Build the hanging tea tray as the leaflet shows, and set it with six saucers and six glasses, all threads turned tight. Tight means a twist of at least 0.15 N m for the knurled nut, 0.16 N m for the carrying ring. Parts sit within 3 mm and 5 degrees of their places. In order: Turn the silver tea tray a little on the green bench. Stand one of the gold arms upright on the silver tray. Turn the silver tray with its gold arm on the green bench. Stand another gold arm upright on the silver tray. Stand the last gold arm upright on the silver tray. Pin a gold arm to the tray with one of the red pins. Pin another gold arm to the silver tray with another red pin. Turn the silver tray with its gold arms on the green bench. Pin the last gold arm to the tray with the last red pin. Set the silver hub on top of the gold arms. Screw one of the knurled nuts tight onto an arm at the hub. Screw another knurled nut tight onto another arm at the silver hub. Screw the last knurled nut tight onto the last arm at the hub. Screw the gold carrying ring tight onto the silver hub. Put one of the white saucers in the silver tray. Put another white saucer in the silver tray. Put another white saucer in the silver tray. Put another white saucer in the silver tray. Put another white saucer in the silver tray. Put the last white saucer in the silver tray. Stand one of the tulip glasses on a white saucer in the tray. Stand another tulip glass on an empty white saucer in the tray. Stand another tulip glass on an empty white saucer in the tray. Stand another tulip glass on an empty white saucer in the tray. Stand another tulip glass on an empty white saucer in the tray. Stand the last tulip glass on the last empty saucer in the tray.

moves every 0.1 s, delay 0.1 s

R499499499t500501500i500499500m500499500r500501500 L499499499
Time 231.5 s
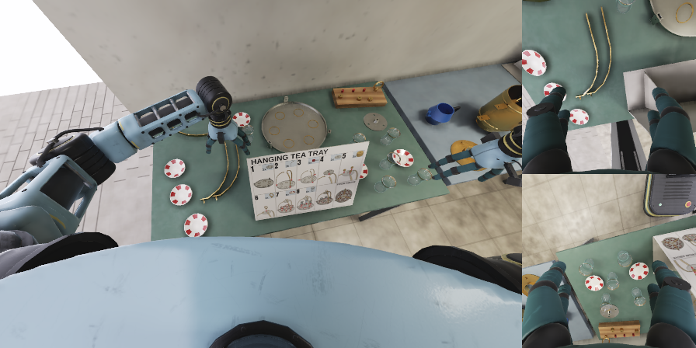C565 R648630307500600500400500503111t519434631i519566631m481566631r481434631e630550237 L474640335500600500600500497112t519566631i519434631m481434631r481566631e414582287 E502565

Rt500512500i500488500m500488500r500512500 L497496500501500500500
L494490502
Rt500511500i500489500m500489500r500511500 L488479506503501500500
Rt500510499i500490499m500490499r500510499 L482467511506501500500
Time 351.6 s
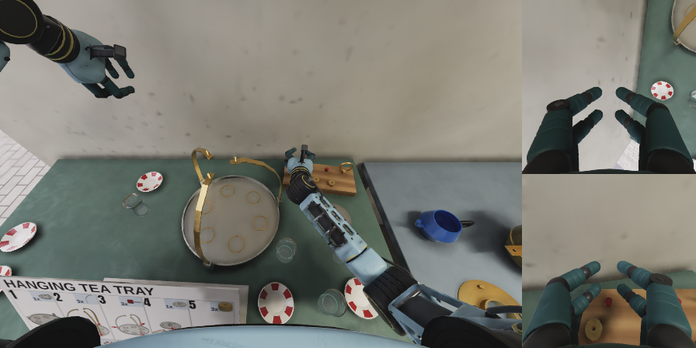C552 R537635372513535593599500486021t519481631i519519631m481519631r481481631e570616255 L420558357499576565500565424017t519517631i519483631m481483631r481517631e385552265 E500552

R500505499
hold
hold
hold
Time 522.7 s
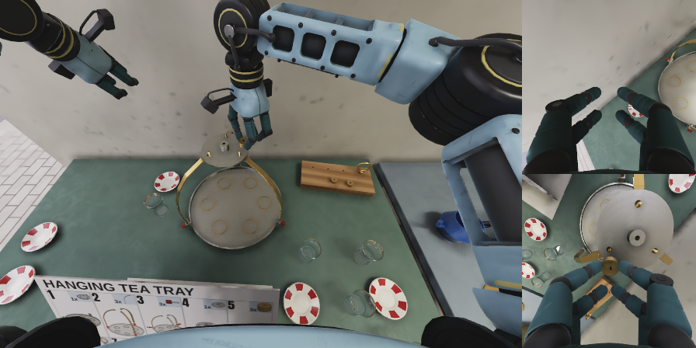C552 R496579332500600500444500583018t519484631i519519631m481510628r481490628e563531296 L420557357499577564571545446020t519518631i519482631m481482631r481518631e383543261 E500552

Rt500507498i500490497m500499500r500501500
hold
Ri500489497
Ri500490497
Rt500506498i500491497m500501500r500499500
Rt500505498i500492498m500502501r500498501
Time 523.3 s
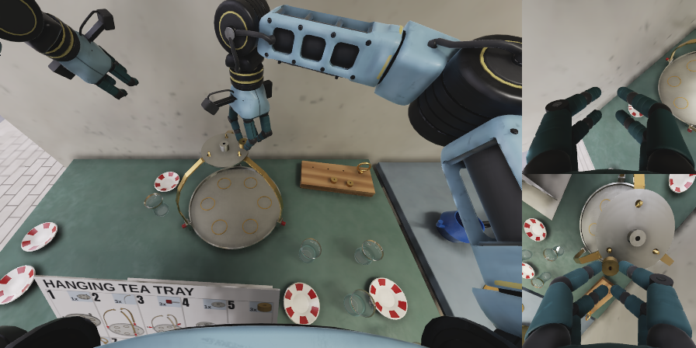C552 R496579332500600500444500583018t519485631i519519631m481510628r481491628e563531296 L420557357499577564571545446020t519518631i519482631m481482631r481518631e383543261 E500552

Rt500504498i500493498m500503501r500497501
Rm500503501
Rm500501501
Rt500507498i500489496m500497499r500503499
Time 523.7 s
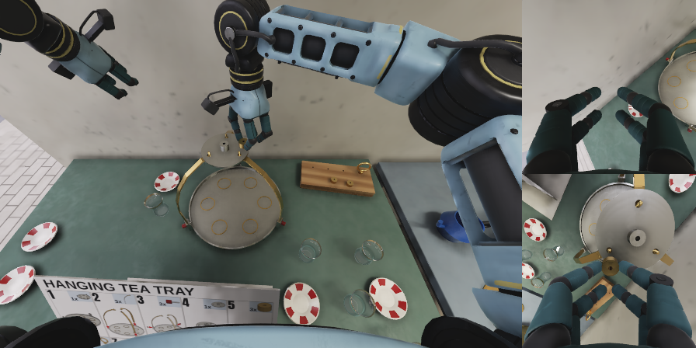C552 R496579332500600500444500583019t519484631i519520631m481512629r481489629e563531296 L420557357499577564571545446020t519518631i519482631m481482631r481518631e383543261 E500552

Rt500509497i500485494m500493497r500507497
Rt500510497i500484494m500492497r500508497
R500501498t500509497i500485495m500495498r500505498
R498502496i500487495m500499499r500501499
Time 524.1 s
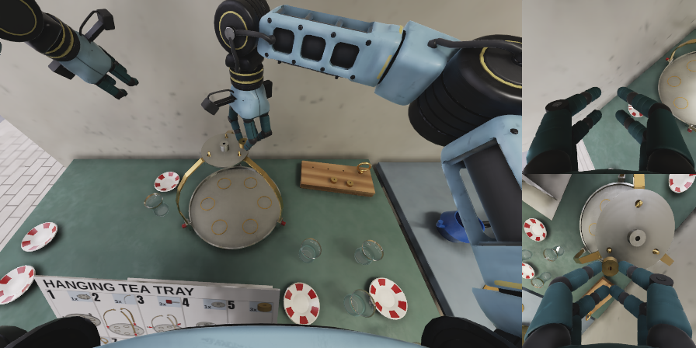C552 R496579332500600500444500583018t519485631i519519631m481507627r481494627e563531296 L420557357499577564571545446020t519518631i519482631m481482631r481518631e383543261 E500552

R495503494t500507497i500488496m500501500r500499500
R494504493t500506498i500490497m500502501r500498501
R494504493m500502501r500498501
R495503495t500507497i500489496m500500501r500500501
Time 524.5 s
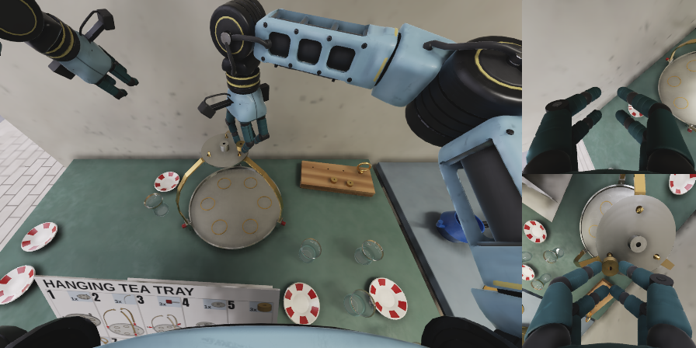C552 R494580331500600500444500583018t519484631i519519631m481508628r481492628e562532297 L420557357499577564571545446020t519518631i519482631m481482631r481518631e383543261 E500552

Ri500488496m500499500r500501500
Rt500507498
hold
R501499498
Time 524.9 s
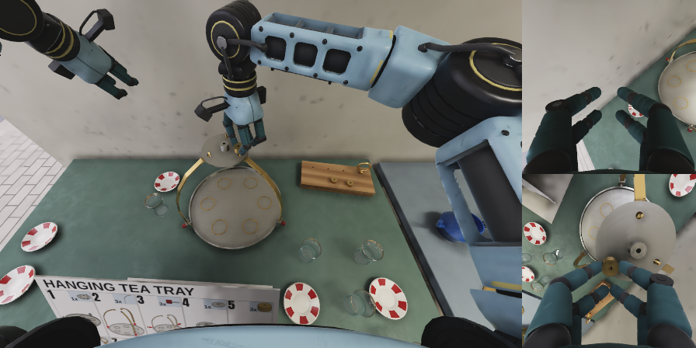C552 R493581330500600500444500583018t519484631i519519631m481508628r481493628e562532297 L420557357499577564571545446020t519518631i519482631m481482631r481518631e383543261 E500552

hold
Rt500506498i500490497m500501500r500499500
R501500499t500505499i500492498m500503501r500497501
R501502499t500504499i500493498m500504501r500496501
R501504499
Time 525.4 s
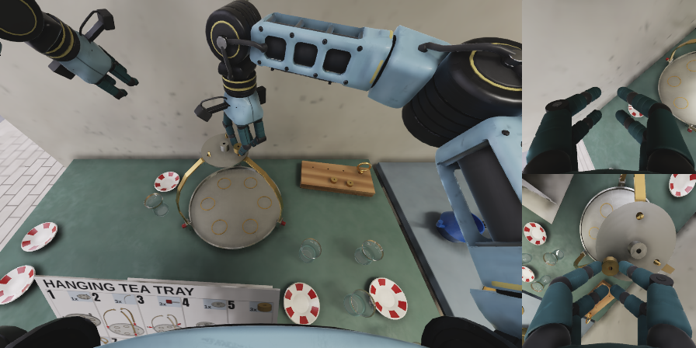C552 R493581330500600500444500583019t519484631i519519631m481509629r481491628e562532297 L420557357499577564571545446020t519518631i519482631m481482631r481518631e383543261 E500552

R501504498i500493498m500503501r500497501e499499500
R501504498r500499501
R501504498t500505498i500491497m500499500r500501500
R501504498t500506498m500498499
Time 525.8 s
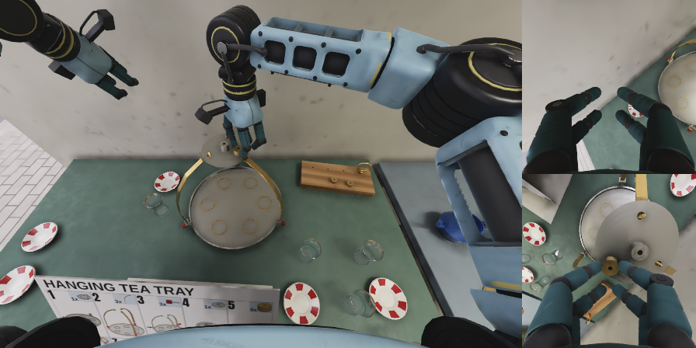C552 R492583330500600500444500583019t519484631i519519631m481512629r481488629e562532297 L420557357499577564571545446020t519518631i519482631m481482631r481518631e383543261 E500552

R501504498
R501504498
R501504498t500505498
R501504499
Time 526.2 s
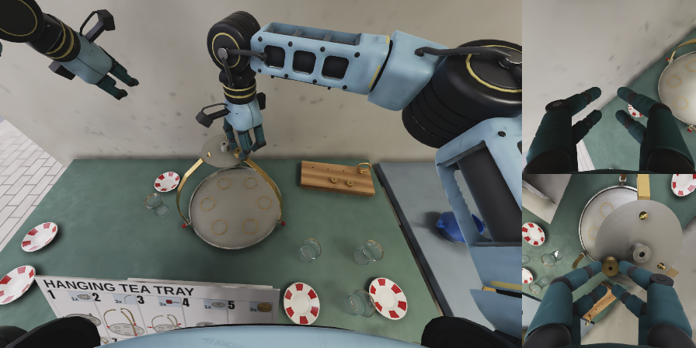C552 R492584330500600500444500583018t519484631i519519631m481511629r481490629e562532297 L420557357499577564571545446020t519518631i519482631m481482631r481518631e383543261 E500552

hold
R501499499t500506498i500489497m500499500r500502499
Rt500507498m500498500r500503499
Ri500488496m500498499
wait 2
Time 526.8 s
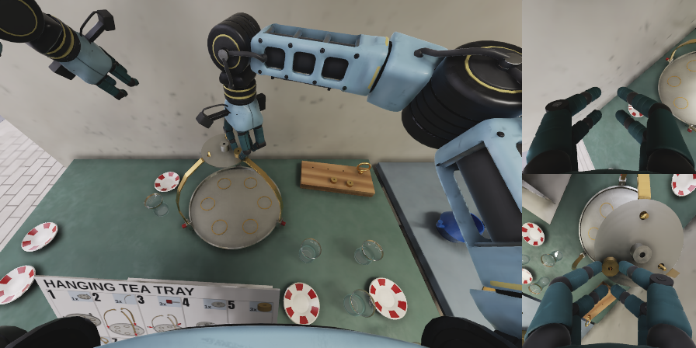C552 R492585330500600500444500583018t519485631i519519631m481509628r481492628e562533297 L420558357499577564571545446020t519518631i519482631m481482631r481518631e383543261 E500552

hold
R502499496500520500500t500506498i500489497
R503500493500540500500i500490497m500501501r500499500
R503500490500556500500
R502499489500561500500
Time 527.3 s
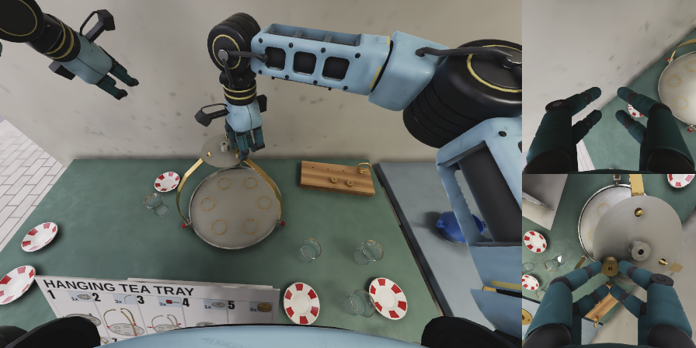C552 R493585329500600500459500591018t518484631i519519631m481509628r481492628e562532297 L420557357499577564571545446020t519518631i519482631m481482631r481518631e383543261 E500552

R500499489500563500500i500491497m500501500r500499500
R498499489500564500500m500501500e498488496
R496500490500564500500t500505498
R495500491500564500500t500506498i500490497
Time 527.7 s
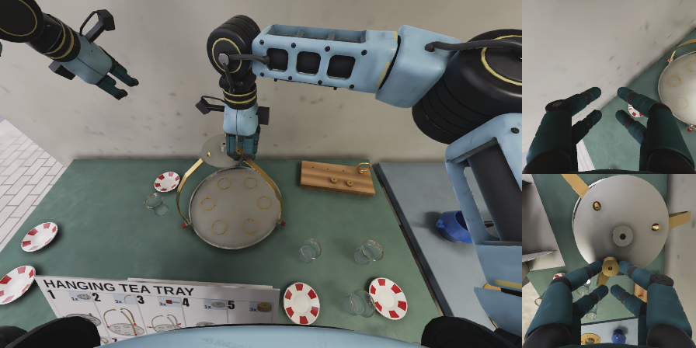C552 R493584326500600500527500596018t518485631i519519631m481510628r481491628e563529296 L420557357499577564571545446020t519518631i519482631m481482631r481518631e383543261 E500552

R493499492500564500500t500507498i500488497m500498500r500501500
R492499494500564500500i500487496m500497499r500503499
R492499495500564500500
R492500497500561500500i500488496m500499499r500501499
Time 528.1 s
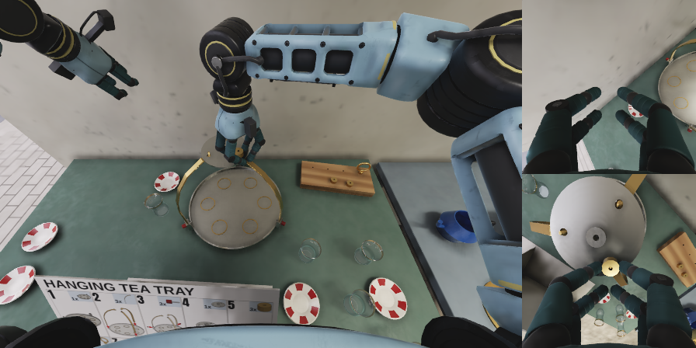C552 R490584324500600500584500555018t518485631i519519631m481509628r481492628e561526295 L420557357499577564571545446020t519518631i519482631m481482631r481518631e383543261 E500552

R494499498500544500500t500505498i500490497m500502501r500498501
R497500499500525500500t500504498i500492497m500504501r500496501
Rt500504499i500493498m500504502r500496502
hold
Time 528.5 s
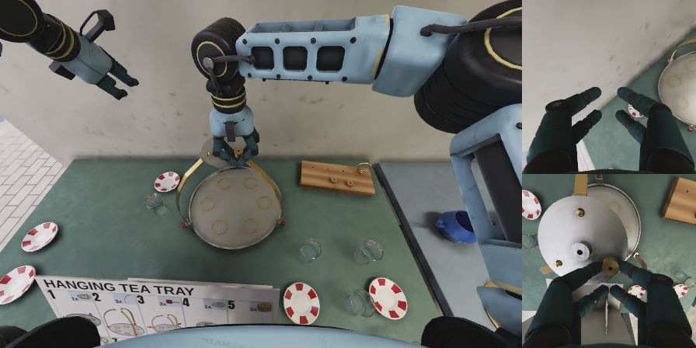C552 R488585323500600500600500503018t518485631i519519631m481509628r481492628e559524294 L420557357499577564571545446020t519518631i519482631m481482631r481518631e383543261 E500552

Rt501506498i500489496m500498499r500502499
Rt501508497i500487496m500495498r500504498
R503500498500494500500t500504499i500493498m500498499r500502499
R506500498500482500500t499500500i500501500m500502501r500498501e504500500
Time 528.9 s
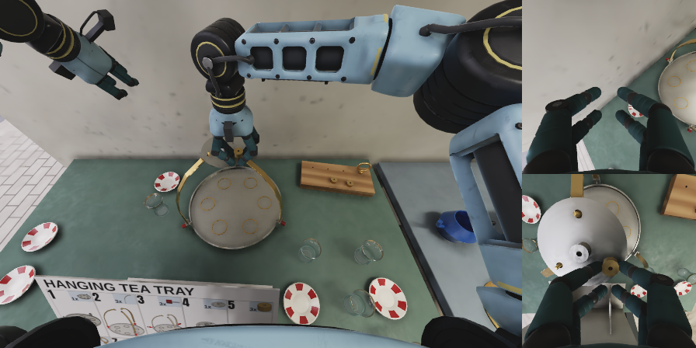C552 R488585323500600500600500501018t519485631i519519631m481510628r481491628e558524294 L420557357499577564571545446020t519518631i519482631m481482631r481518631e383543261 E500552

R509500499500465500500t499497500i500503500m500505501r500495501
R511500501500447500500t500495500i500505500m500507501r500493501
R512499503500434500500t500493500i500506500m500509501r500490501
R512499506500427500500i500503500m500509502r500491502
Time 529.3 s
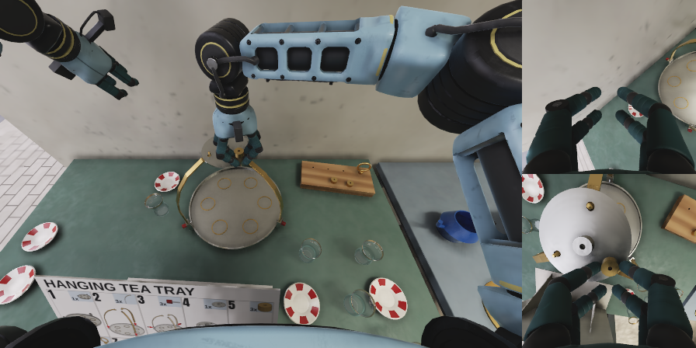C552 R489585323500600500597500524022t518482631i519521631m481512629r481489629e561525294 L420558357499577564571545446020t519518631i519482631m481482631r481518631e384543261 E500552

R509499508500424500500t500497500i500499500r500492502
R507500510500423500500i500498500m500505501e503512504
R504500510500423500500e500512504
R502500511500423500500e497510503
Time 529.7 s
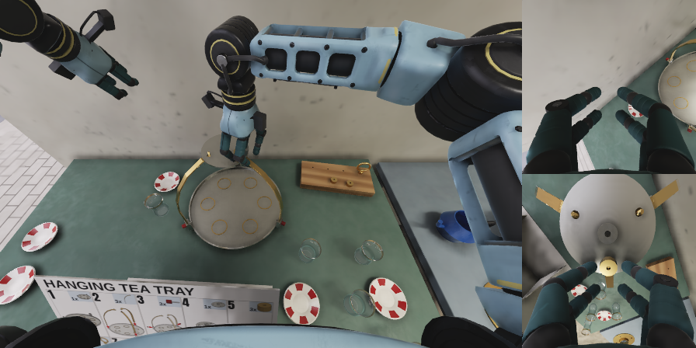C552 R493585326501600500540500592031t518477631i519524631m481521631r481479631e563529296 L420557357499577564571545446020t519518631i519482631m481482631r481518631e383543261 E500552

R501500510500429500500r500499500
R499500508500441500500
R499500505500458500500
R500500502500476500500
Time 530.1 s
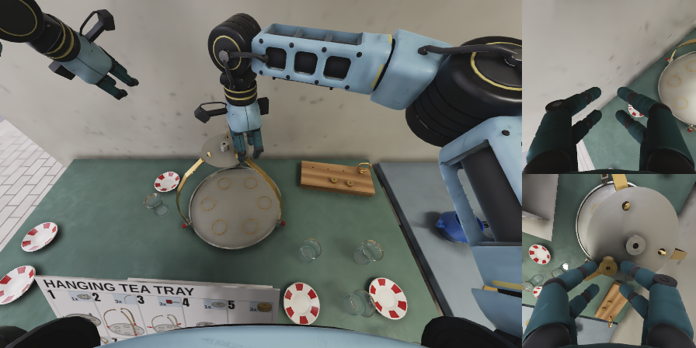C552 R493585329500600500469500595030t518477631i519523631m481523631r481478631e562532297 L420557357499577564571545446020t519518631i519482631m481482631r481518631e383543261 E500552

R501499500
hold
hold
hold
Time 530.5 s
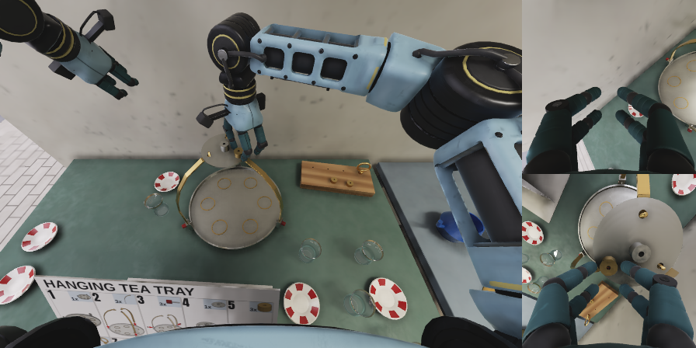C552 R492585330500600500444500583030t518477631i519523631m481523631r481477631e562533297 L420557357499577564571545446020t519518631i519482631m481482631r481518631e383543261 E500552

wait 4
Rt500505500i500495500m500496500r500505500
R500499498
Rt500505500i500495500m500496500
R500499498500502501500t500505500i500495500m500496500r500504500
R502500497500512501500t500505498i500493498m500494498r500506498
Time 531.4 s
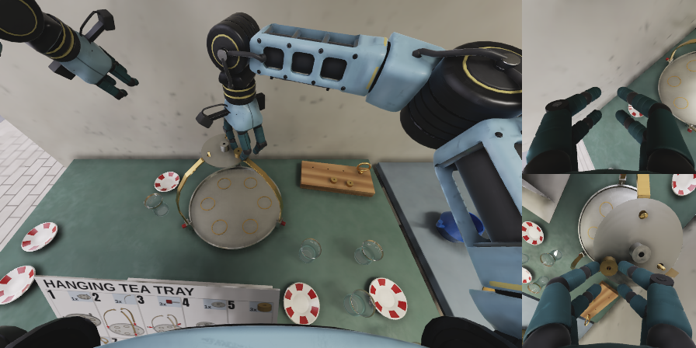C552 R492585330501600500444500583022t518481631i519519631m481519631r481481631e561533297 L420557357499577564571545446020t519518631i519482631m481482631r481518631e383543261 E500552

R503500495500526500500t500514494i500478491m500480492r500520491
R503500492500545500500t500522489i500467481m500470483r500531483
R503499489500560500500t501520491i500468483m500475487r500525486
R501499487500570500500i500470484m500484491r500516491e502488496
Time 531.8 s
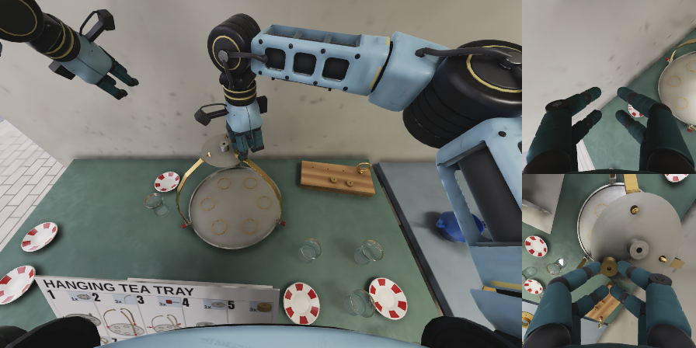C552 R492585329500600500458500591017t518483630i519517631m481509627r481492627e562532297 L420557357499577564571545446020t519518631i519482631m481482631r481518631e383543261 E500552

R499499487500575500500t501518492i500472486m500486493r500513493
R496499487500577500500t500516493i500474487m500488494r500512494
R494499488500577500500t500515494i500475489m500489495r500511495
R492499490500577500500i500476489m500490495r500510495
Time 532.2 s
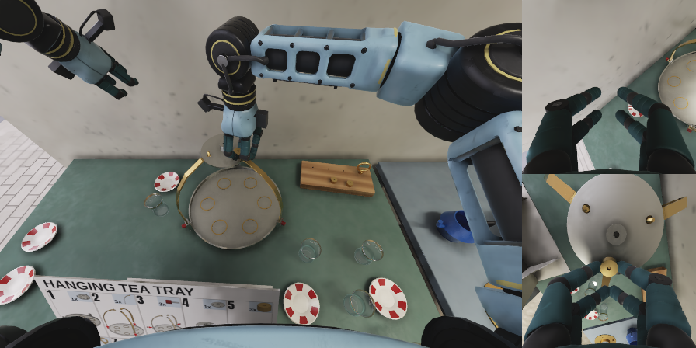C552 R492585325500600500543500590017t519484630i519517631m481506626r481495626e563528295 L420557357499577564571545446020t519518631i519482631m481482631r481518631e383543261 E500552

R491499492500575500500t500514495i500477490m500491496r500509496
R492499495500566500500t500513495i500478490m500492496r500508496e489489495
R493499496500552500500i500479491r500507497
R496499498500533500500t500512496i500480492m500493497
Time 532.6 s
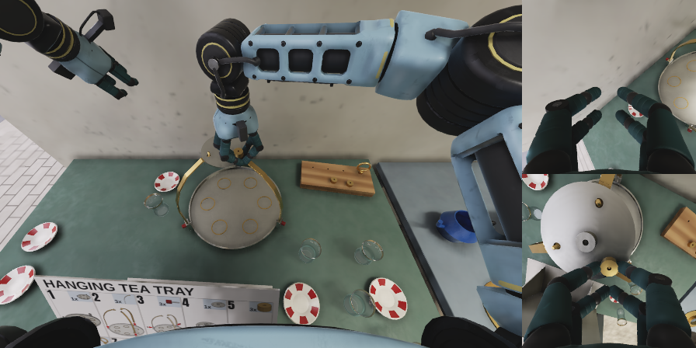C552 R489585323501600500596499529017t519484630i519517631m481506627r481495627e560525294 L420557357499577564571545446020t519518631i519482631m481482631r481518631e383543261 E500552

Rm500494497r500506497
Ri500481492
Rt500511496r500505497
Ri500482493m500495498r500505498
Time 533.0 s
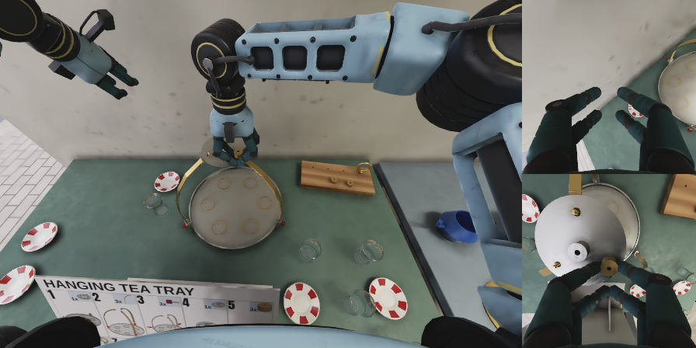C552 R488585323501600499600499500017t518483631i519517631m481507627r481495627e559523293 L420557357499577564571545446020t519518631i519482631m481482631r481518631e383543261 E500552

Rm500496498r500504498
R502499499501493501500t500505498i500491497m500498499r500502499
R504499499500482501500t501500500i500499500m500499500r500501500
R507499500500465501500t500498500i500502500m500502500r500498500
R509499501500447500500t500496500i500504500m500504500r500496500
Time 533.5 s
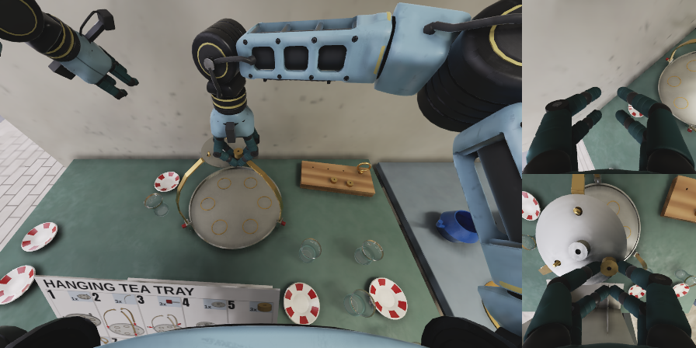C552 R489585323500600500600500507019t519483631i519518631m481507627r481494627e559523293 L420557357499577564571545446020t519518631i519482631m481482631r481518631e383543261 E500552

R511499503500434500500t499494500i500505499m500509501r500490501
R511500506500427500500t500494500i500505499m500511502r500488502e509511504
R509500508500424500500t500498500i500502500m500510503r500488503
R507500510500423500500m500508502
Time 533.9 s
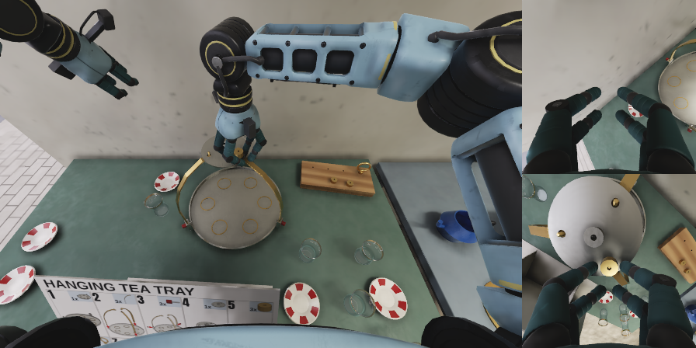C552 R491585324500600500575500566029t518477631i519523631m481514628r481486628e562527295 L420557357499577564571545446020t519518631i519482631m481482631r481518631e383543261 E500552

R505500510500423500500m500505502r500495502
R503500511500423500500r500497501
R501500510500429500500m500502501r500498501
R499499508500440500500
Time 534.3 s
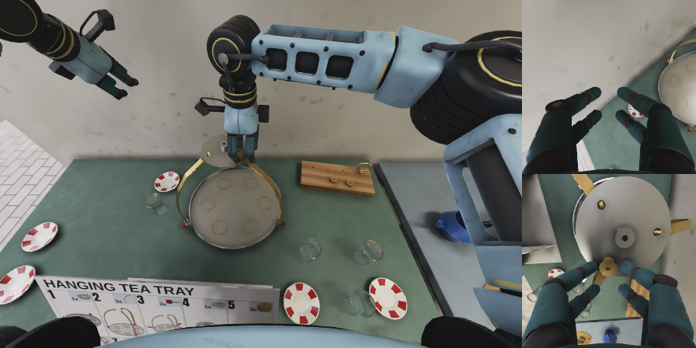C552 R493585328500600500499500600030t518477631i519523631m481522631r481479631e563531296 L420557357499577564571545446020t519518631i519482631m481482631r481518631e383543261 E500552

R499499505500458500500
R499499502501476501500
hold
R501500499
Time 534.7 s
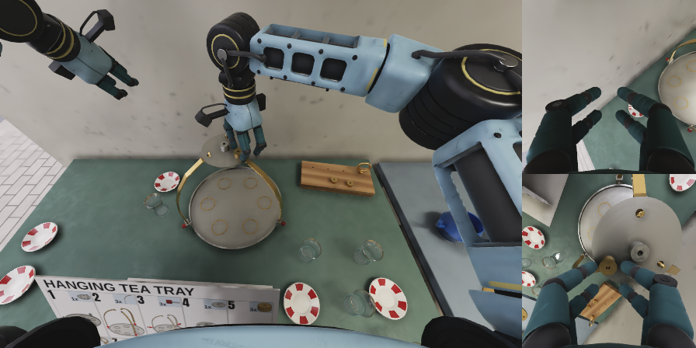C552 R492585330500600500446500584030t518477631i519523631m481523631r481477631e562534297 L420557357499577564571545446020t519518631i519482631m481482631r481518631e383543261 E500552

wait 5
R502499499
hold
hold
hold
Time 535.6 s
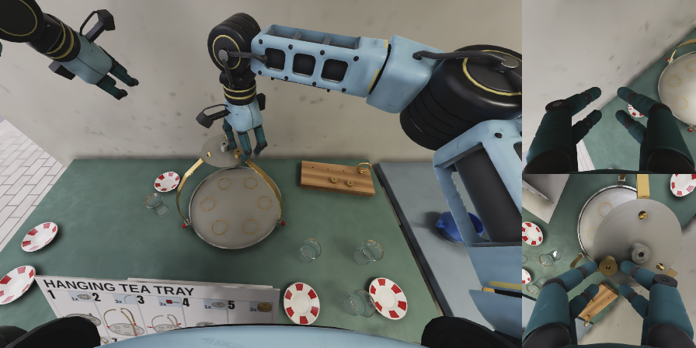C552 R492585330500600500444499583030t518477631i519523631m481523631r481477631e562534297 L420557357499577564571545446020t519518631i519482631m481482631r481518631e383543261 E500552

Rt500504500i500495500m500495500r500505500
hold
Rt500504500i500495500m500495500r500505500
Rt500504500i500495500m500496500r500504500
Rt500502500i500496499m500496499r500504499
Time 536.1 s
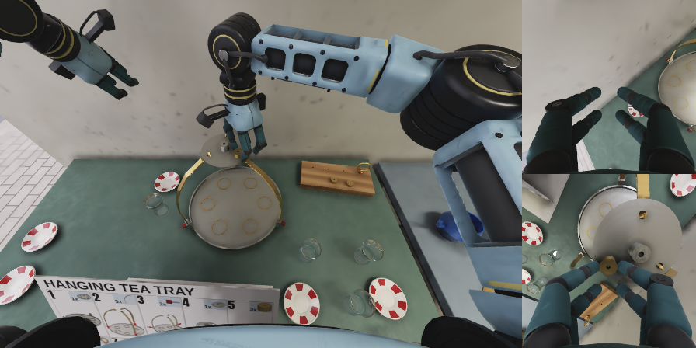C552 R492585330500600500444499583022t518481631i519519631m481518631r481482631e562534297 L420557357499577564571545446020t519518631i519482631m481482631r481518631e383543261 E500552

Rt500511496i500482493m500482493r500518493
Rt500520490i500469483m500470483r500530483
Rt500522489i500468481m500471482r500529482
R501499498500502500500t500521491i500469484m500481489r500519489
